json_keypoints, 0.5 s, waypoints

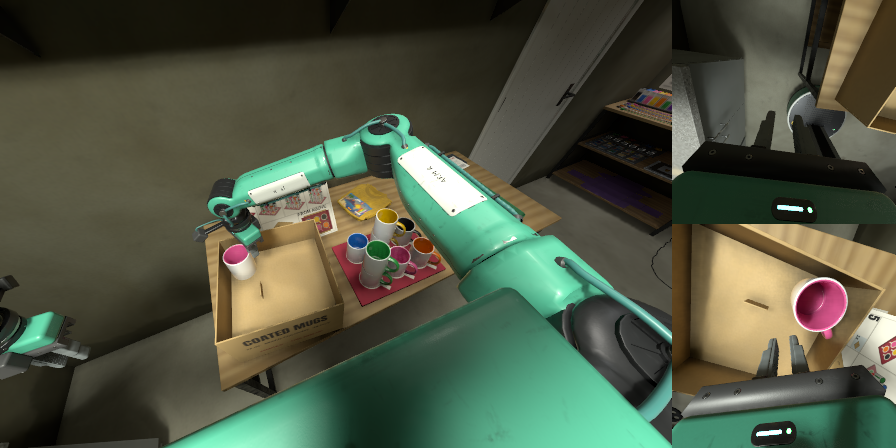R 581 59 245, 0 0 -100, 89 45 0, 17. L 408 405 311, 0 0 -100, 1 -100 0, 26. Base. Head -22 48. Camera 129 -27 798, 62 -25 -74, -37 -93 0
{"right": {"points": [581.4, 59.5, 364.9, 565.0, 50.7, 245.0, 597.8, 67.2, 244.9]}, "left": {"points": [408.1, 405.6, 430.6, 407.9, 382.5, 310.7, 407.4, 428.1, 310.6]}, "base": [0.0, 0.0, 0.000], "head": [-0.383, 0.838]}

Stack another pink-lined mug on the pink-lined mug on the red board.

{"right": {"points": [594.0, 90.2, 363.7, 580.6, 77.3, 243.7, 606.9, 103.0, 243.6]}, "left": {"points": [408.2, 405.5, 430.6, 407.9, 382.4, 310.7, 407.5, 428.0, 310.6]}, "base": [0.0, 0.1, 0.000]}
